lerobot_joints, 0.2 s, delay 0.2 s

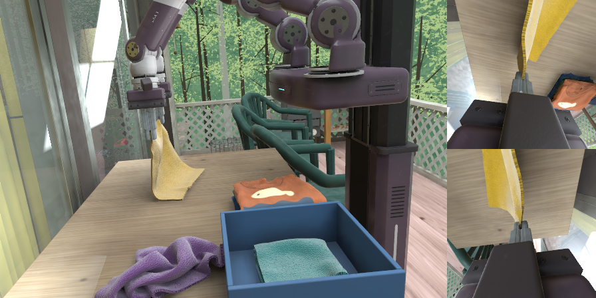R joints 0 46 5 94 0 36 -90, 505 -190 186, 0 0 -100, 100 0 0, 4. L joints -21 55 -4 88 -8 43 -62, 506 38 184, 0 11 -99, -100 0 0, 3. Torso joints 800. Base. Camera 368 963 373, -6 -96 -26, -99 8 -8
{"right_j1.pos": 0.2, "right_j2.pos": 45.6, "right_j3.pos": 5.0, "right_j4.pos": 93.7, "right_j5.pos": 0.3, "right_j6.pos": 35.8, "right_j7.pos": -90.3, "right_grip.pos": 5, "left_j1.pos": -21.4, "left_j2.pos": 54.8, "left_j3.pos": -3.8, "left_j4.pos": 88.2, "left_j5.pos": -8.2, "left_j6.pos": 43.4, "left_j7.pos": -62.5, "left_grip.pos": 3, "t1.pos": 800.2, "forward.pos": 0.0, "left.pos": 0.0, "turn_left.pos": 0.0}

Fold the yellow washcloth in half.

{"right_j1.pos": 0.4, "right_j2.pos": 38.2, "right_j3.pos": 3.3, "right_j4.pos": 96.5, "right_j5.pos": 0.5, "right_j6.pos": 40.1, "right_j7.pos": -90.6, "right_grip.pos": 0, "left_j1.pos": -21.9, "left_j2.pos": 47.8, "left_j3.pos": -5.2, "left_j4.pos": 90.7, "left_j5.pos": -8.9, "left_j6.pos": 47.5, "left_j7.pos": -62.0, "left_grip.pos": 0, "t1.pos": 800.2, "forward.pos": 0.0, "left.pos": -0.2, "turn_left.pos": 0.0}
